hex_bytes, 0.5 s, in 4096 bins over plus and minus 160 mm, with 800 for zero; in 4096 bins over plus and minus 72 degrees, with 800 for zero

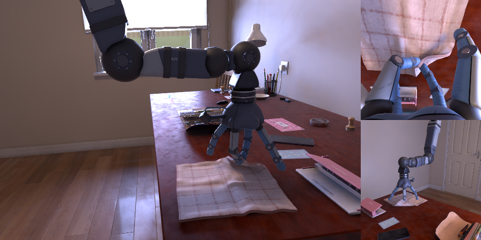R 144 278 592, 0 100 0, 58 0 81, 3, tips 0 -13 144, 90 0 145, 0 6 143, -99 0 141. Base. Camera 1085, -1 28 96, 100 4 0

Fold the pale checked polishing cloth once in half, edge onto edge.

61539979180280150FFFF80080580C8008008008077F4803800800800800800800
